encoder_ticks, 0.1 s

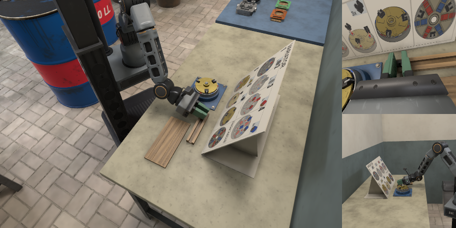R joints 97 34 114 130 47 27, 102 -565 41, 48 -82 -33, -87 -49 -3, 15. Torso joints 346. Base. Camera -248 -947 706, 28 54 -79, 85 -53 -5
3146,2437,3344,3525,2587,2360,15,346,0,0,2048

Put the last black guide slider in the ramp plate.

3146,2439,3344,3527,2588,2357,30,346,0,0,2048
